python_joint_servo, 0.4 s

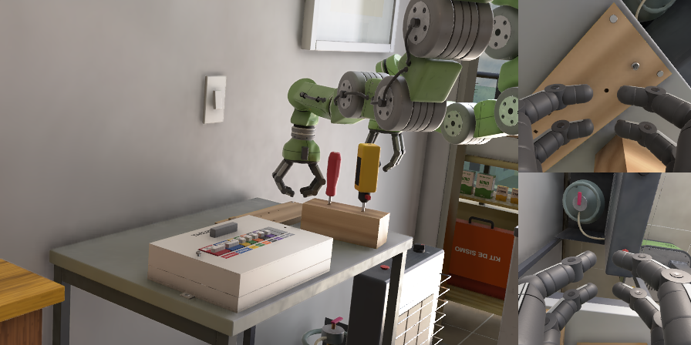R joints 26 -21 81 54 117 151 -99, 439 -373 965, 0 0 -100, -98 -18 0, 14, tips 19 -15 146, 18 15 147, -18 15 147, -18 -16 147. L joints -35 31 45 13 145 108 -136, 545 -123 893, 0 1 -100, -72 -69 -1, 20, tips 18 18 130, 18 -18 131, -18 -18 131, -18 18 130. Torso joints 749. Base. Camera -371 1343 1313, 57 -80 -21, -80 -59 8
right.servo_j([0.452, -0.366, 1.420, 0.936, 2.043, 2.637, -1.726])
right.gripper.move(0.014)
right.move_thumb(0.019, -0.015, 0.146)
right.move_index(0.018, 0.015, 0.147)
right.move_middle(-0.018, 0.015, 0.147)
right.move_ring(-0.018, -0.016, 0.147)
left.servo_j([-0.608, 0.546, 0.789, 0.219, 2.525, 1.894, -2.373])
left.gripper.move(0.020)
left.move_thumb(0.018, 0.018, 0.130)
left.move_index(0.018, -0.018, 0.131)
left.move_middle(-0.018, -0.018, 0.131)
left.move_ring(-0.018, 0.018, 0.130)
torso.move(0.749)
base.move(0.000, 0.000, 0.000)

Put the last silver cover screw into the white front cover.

right.servo_j([0.451, -0.367, 1.421, 0.937, 2.043, 2.638, -1.726])
right.move_index(0.018, 0.015, 0.146)
right.move_middle(-0.018, 0.016, 0.147)
right.move_ring(-0.018, -0.015, 0.147)
left.servo_j([-0.662, 0.637, 0.660, 0.194, 2.576, 1.803, -2.516])
left.move_middle(-0.018, -0.017, 0.130)
